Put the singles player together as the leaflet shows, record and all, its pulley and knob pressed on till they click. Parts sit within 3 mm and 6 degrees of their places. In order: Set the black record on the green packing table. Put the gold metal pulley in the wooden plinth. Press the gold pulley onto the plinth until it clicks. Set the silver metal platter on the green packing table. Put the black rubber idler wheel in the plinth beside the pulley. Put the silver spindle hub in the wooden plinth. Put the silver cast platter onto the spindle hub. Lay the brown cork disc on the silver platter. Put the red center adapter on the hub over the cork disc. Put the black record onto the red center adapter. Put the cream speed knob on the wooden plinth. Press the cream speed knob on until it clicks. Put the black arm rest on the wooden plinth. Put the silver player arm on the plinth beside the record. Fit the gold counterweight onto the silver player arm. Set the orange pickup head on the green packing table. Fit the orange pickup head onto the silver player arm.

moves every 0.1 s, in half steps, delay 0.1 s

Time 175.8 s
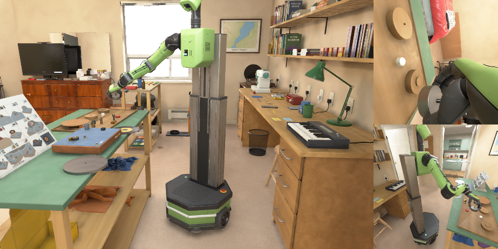C515 R365580736492572569401499490051t515513624i524580626m506579625r490542556e428527769

R481516395489474479500
R483520397489470483500
R485520401489466487500
R485518403492464490500
R485516403492462492500
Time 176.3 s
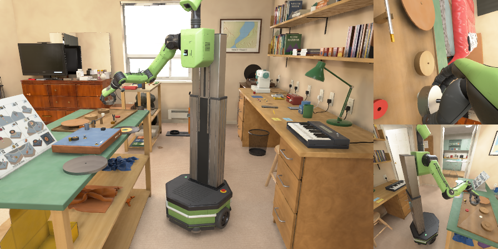C515 R360585710491579561407515467051t515513624i524580626m506579625r490542556e429544750

R487512399490462497500
R489506394490462499500
R491500392490462501500
R491494392492464502500
R492490390492464504500
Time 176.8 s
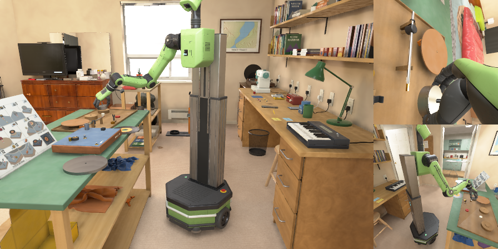C515 R356588683475583549424515437051t515513624i524580626m506579625r490542556e431551732

R495484392492464506500
R497480394492466508500
R497476402493470510500
R500476412493474510500
R502478426495478510500
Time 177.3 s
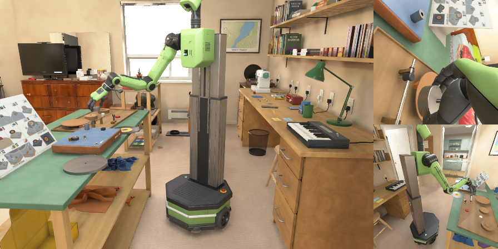C515 R353583655457584534446506416051t515513624i524580626m506579625r490542556e432553715

R503478440496482508500
R502484456496486506500
R500488468498490504500
R503494482498494502500
R502494492
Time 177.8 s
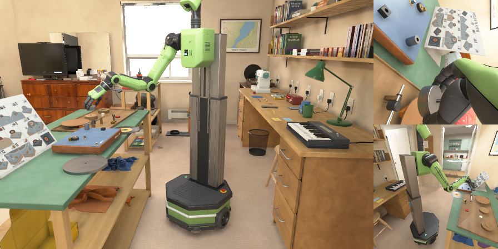C515 R353579641448582524459501409051t515513624i524580626m506579625r490542556e433553706

hold
hold
B502500505
Rt502522496i498488498m500489498r500501500 B509500517
B519501533
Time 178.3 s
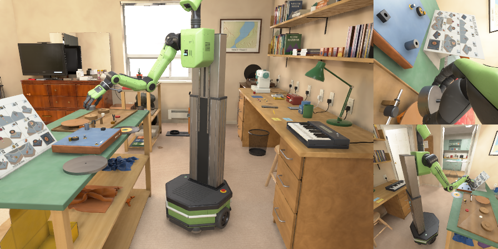C515 R354578637446581522461500408051t515513624i524579626m506579625r490542556e433553704

R500502492 B529501545
B535501551
B538501556
R502498500 B537501559
B534501554
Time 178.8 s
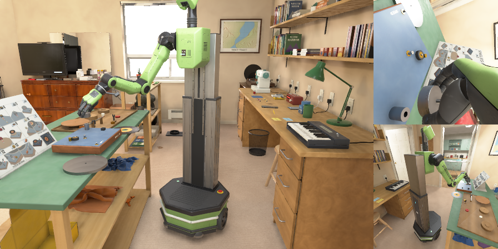C515 R363579589443582511481500402051t516513624i523579625m506579626r490543556e427553675

B528500544
B519500528
R500496506 B508499512
R499494510
hold
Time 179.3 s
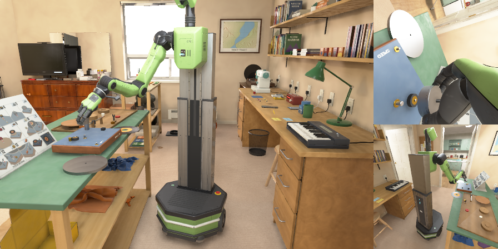C515 R371579563442582505492500400051t516513624i523579625m506579626r490543556e425553651

hold
hold
hold
Rt500523496i499488498
hold
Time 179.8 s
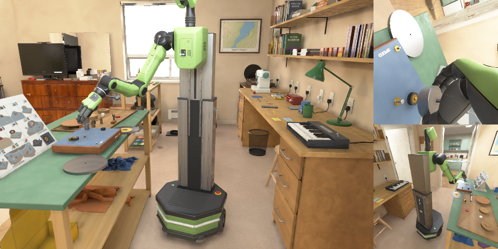C515 R371579563442581505492500400051t516513624i523579625m506579626r490543556e425553652

hold
hold
hold
R500512500 B500500500
R498526500
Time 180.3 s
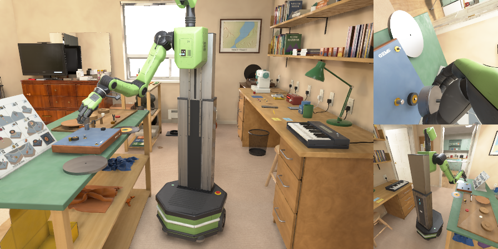C515 R372578563442581504492500400051t515513624i524579625m506579626r490543556e426553652

R498540502
R498546500500498500500
R498546502
R498538502
R500526502
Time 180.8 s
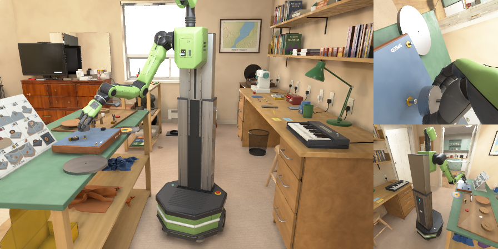C515 R371589563443582504493500400051t515513624i524579625m506579626r490543556e427554652

R502518502500500500500
hold
R502502500500500500500
hold
hold
R500504500
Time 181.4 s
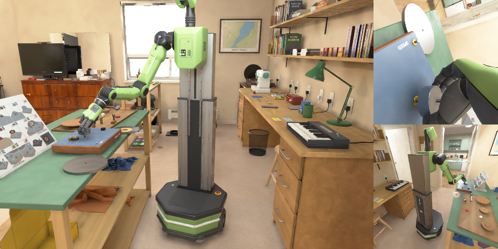C515 R371593564443582504494500400051t515513624i524579625m506579626r490543556e427555653

R502508500
R502510500500498500500
R502508500
R500508500
R500508500
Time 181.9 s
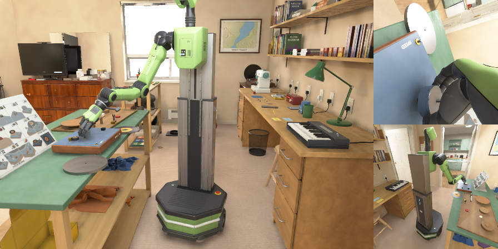C515 R371595564443582503494500400051t515513624i524579625m506579626r490543556e428555653

hold
hold
hold
R502504500
R502510500
R502514500
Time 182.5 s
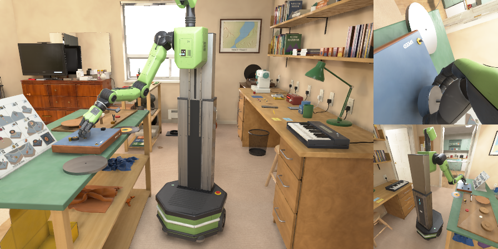C515 R371596564443582503495500400051t515513624i524579625m506579626r490543556e428555653

R500512500500498500500
hold
hold
hold
R500500500t500512499i500494500m500494499
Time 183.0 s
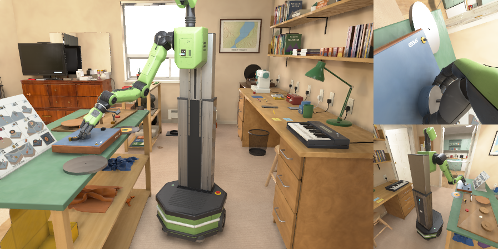C515 R371599564443582503495500400051t515513624i524579625m506579626r490543556e428555653

Rt499500500i500499500m500499500
Rt500499500i500502500m500502500
R500500500500500500500t500498500i500503500m500503500
Rt500497500i500504500m500504500
Rt500493500i500507500m500507500r500499502
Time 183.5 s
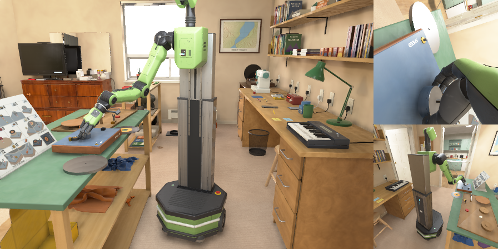C515 R371599564443582503495500400056t515511625i524582625m506581626r490543556e428555653

Rt500494500i500505500r500498506
Rt500497500r500497507
Rr500498506
Rr500499504
R502492502r500500503
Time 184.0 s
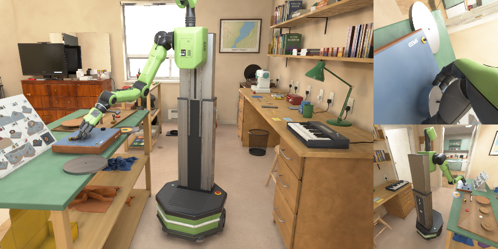C515 R371599564443582503495500400068t515505625i524587625m506588626r490540563e428555653

R506480500
R512464499
R514454499
R512448499
R508444500500502500500
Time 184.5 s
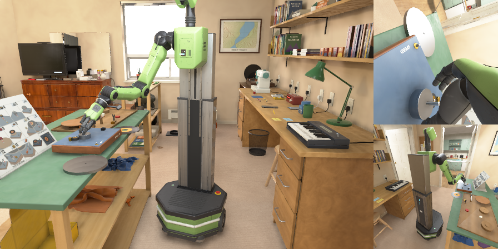C515 R373591564443582503495500400067t515505625i524587625m506588626r490540566e428555653

R502446504502504500500
R497456516504504500500
R494470536510506501500t500508500i500492500m500491500
R493480560516506501500t500511500i500488500m500488500
R492488583520508503500t500511500i500488500m500488500
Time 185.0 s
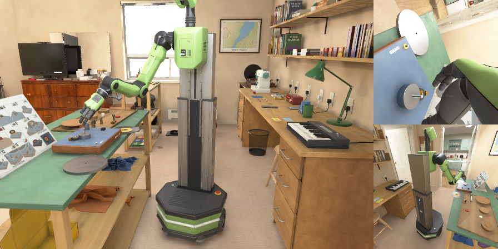C515 R373580569442581509492505400060t515509625i524583626m506583626r490540566e426554655

R493494598526510503500t500510500i500490500
R494498608528510503500t500509500i500495500m500494500
R496502610528508505500t500500499i500499500m500497499
R496508612528506507500t501507498i499495499m500493498r500500499
R496512612530504506500t500501500i500498500m500498500r500500501
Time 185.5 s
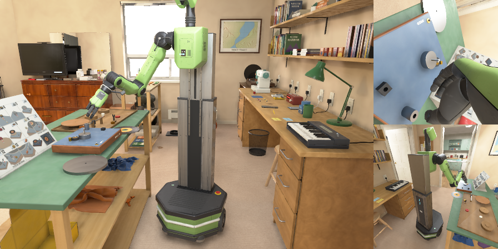C515 R372579596441575530484526405037t515520624i524572625m506572625r490540566e421555669

R498516612530502506500t501510499i499495499m500496499r500500499
R500520612528500509500t500500501i500501501m500501501r500500501
R502520612528498509500i500501500
R502516612530496508500
R506512612530494508500m500501500
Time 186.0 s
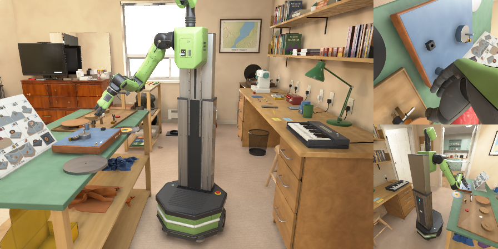C515 R371583626436560548481548414030t515524624i523570625m506570625r490540566e416551691

R510508612532492508500
R514502611534490506500
R518496611536488506500
R522490611536484506500
R526484609538482504500
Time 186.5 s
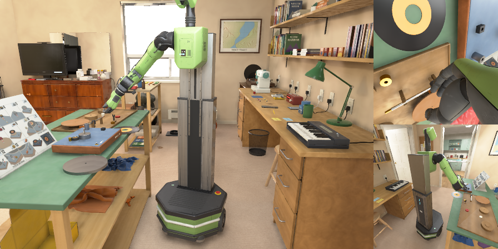C515 R374583655427539556485570431031t515524624i523570625m506570625r490540566e411539714

R533478606540480502500
R539474604544476500500
R545472602546476496500
R547472600546478494500
R545476596546486492500
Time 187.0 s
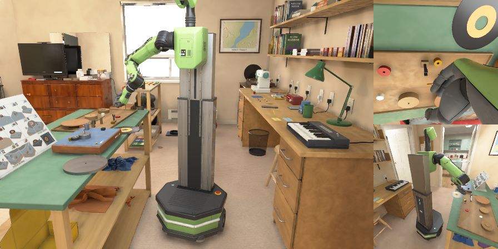C515 R383576682415519550497591459031t515524624i523570625m506570625r490540566e403515728

R538484586544494492500
R534490574538502494500
R527492561530504494500
R520494545524504495500
R514496531516504497500
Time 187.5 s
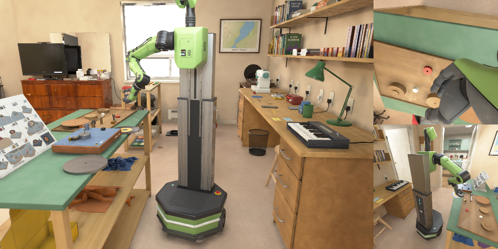C515 R392571702414508550504600491031t515524624i523570625m506570625r490540566e404508733

R509498518510504497500
hold
hold
R500500500
hold
B502500502
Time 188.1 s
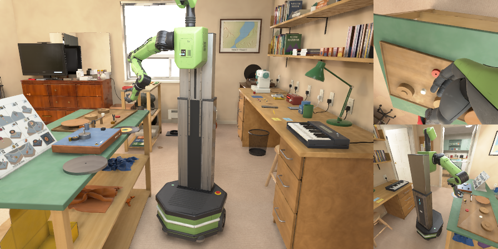C515 R393571705415506552505600497031t515524624i523570625m506570625r490540566e407509736

B507500509
R500500498500500500500 B516500520
R498500494 B525501532
B533501543
B540502552
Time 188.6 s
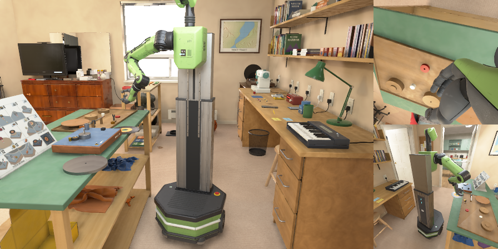C515 R389571691411506546505600497031t515524624i523570625m506570625r490540566e402509725

R502500496 B547503560
B553503567
B558504572
B562504577
R502498496 B564505581
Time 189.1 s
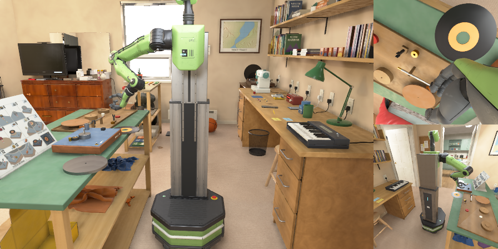C515 R385571636403506524506600499031t515524624i523570625m506570625r490540566e390509676

B565505582
R502498500 B565505583
B565505580
B562505578
B559504574
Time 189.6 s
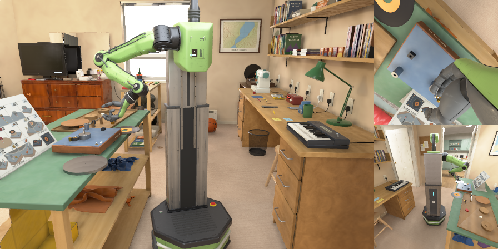C515 R397571568400506495506600500031t515524624i523570625m506570625r490540566e390510608

B554504568
B549503561
B543503553
B535502543
R498498504 B527502534
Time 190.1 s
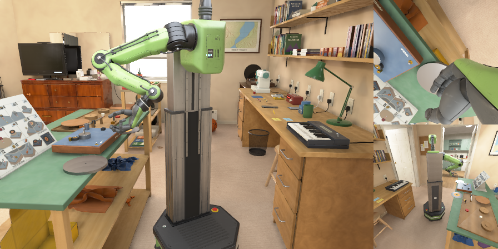C515 R421571520404506472505600502031t515524624i523570625m506570625r490540566e406510555

B519501523
B510501512
R496500506
R496500506
hold
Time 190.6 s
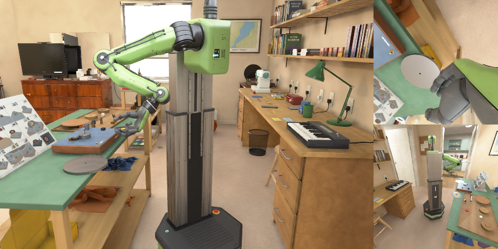C515 R428571509406506467505600502031t515524624i523570625m506570625r490540566e413509539

R502500498
hold
hold
hold
hold
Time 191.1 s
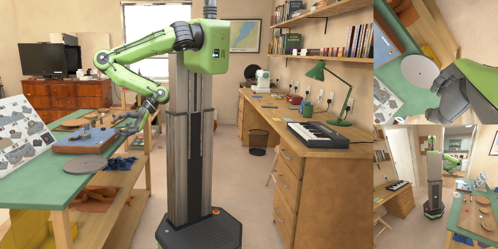C515 R428571509406506467505600502031t515524624i523570625m506570625r490540566e413509539

R494516498500502498500
R490536497500506498500
R482558495502510496500
R476574495502512494500
R472590497501514490500
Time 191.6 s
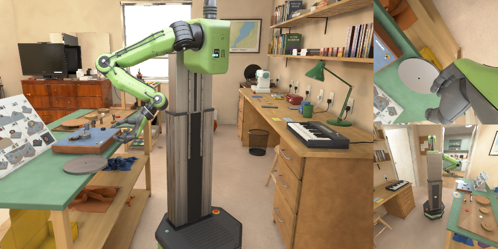C515 R425580508404508472508600502031t515524624i523570625m506570625r490540566e414513542

R474598499501514488500
R478592503501512488500
R482582507501510488500
R489568511501508490500
R493554510504506492500
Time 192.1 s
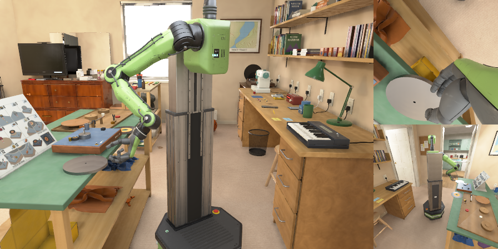C515 R418603509403517483517599502032t515524624i523570625m506570625r490540566e420525551

R496540508502504494500
R498528506
R500514504500502498500
hold
hold
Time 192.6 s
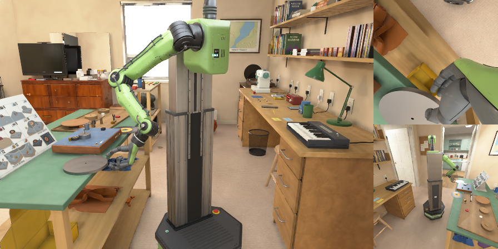C515 R417611511403521486520598503032t515524624i523570625m506570625r490540566e423530555

hold
R496508498
R490516497500502500500
R486518497500500500500
R484514499
R482506501500496500500
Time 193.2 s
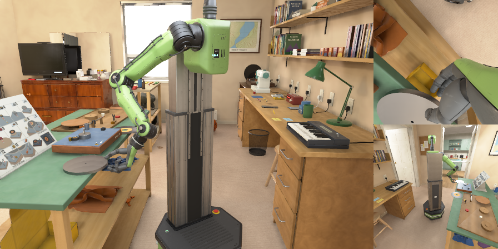C515 R415614510403521487521598503032t515524624i523570625m506570625r490540566e424531554

R482502501
R482500501500496500500
R484500503500496500500
R484500503500496500500
R486500501500496500500
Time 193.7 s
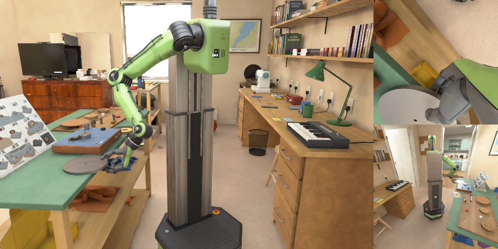C515 R411614510404521484520598504032t515524624i523570625m506570625r490540566e422529554

hold
hold
R500500500
Rt500505500i500496500m500495500
hold
Rt500505500i500496500m500495500
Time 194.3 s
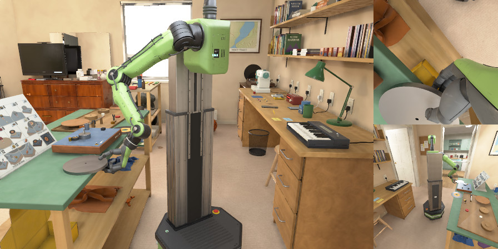C515 R409615510404521482520598504027t515526624i524568625m506568625r490540566e421528554

Rt500505500i500496500m500495500
Ri500496500m500495500
Rt500504500i500496500m500495500
Rt500504500i500496500m500495500
Rt500505500i500496500m500495500
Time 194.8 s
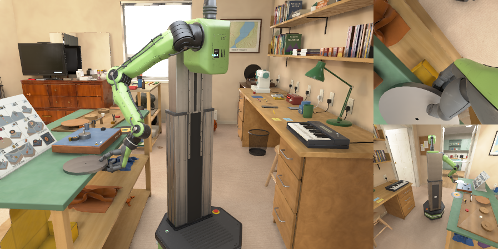C515 R409615510404521482520598504014t515532625i523562625m506560625r490540566e421528554

Rt499505500i500496500m500497500
Rt499500500i500495500m500500499
Rt500505498i500498499m500496498
Rt501515495i499494498m499491496r500500498
Rt502524491i498490496m499487495r500500497
Rt503526489i498488495m499486494
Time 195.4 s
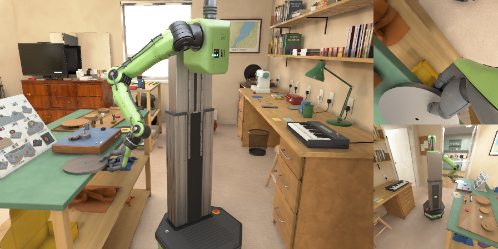C515 R409615510404521482520598504009t515535624i524559625m507558625r490540566e421528554

Rr500500497
Rm499486493r500500497
hold
Rr500500497
hold
R502498500500502502500
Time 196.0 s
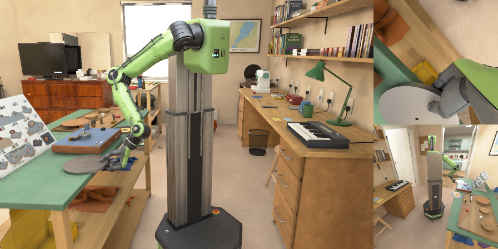C515 R409615510404521482520598504007t516537624i524558625m507558626r490540561e421528554

R502492496498508506500r500501497
R504488492499512510500
R503484486499516514500
R503482484499520516500t503524490r500501499
R503480484499522518500
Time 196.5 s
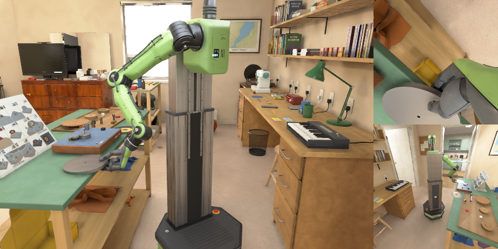C515 R409613509402514489514599502006t516537624i524558625m507558625r490541557e424531552

R501478486499522518500
R499476486499520518500
R497474488501516516500
R497472490501512514500t503526488m498488495r500501499
R496466494501506512500
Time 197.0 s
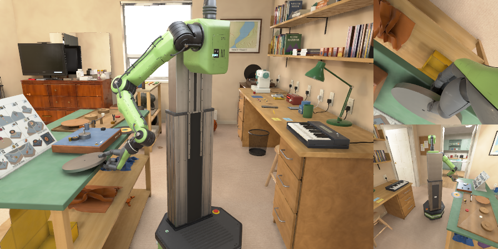C515 R409607506400500507500600500007t516535625i524557624m507557624r490542556e428537547

R496458502501498510500
R496446508500490508500
R499436510498484508500
R500426506498480508500
R502422502496478508500
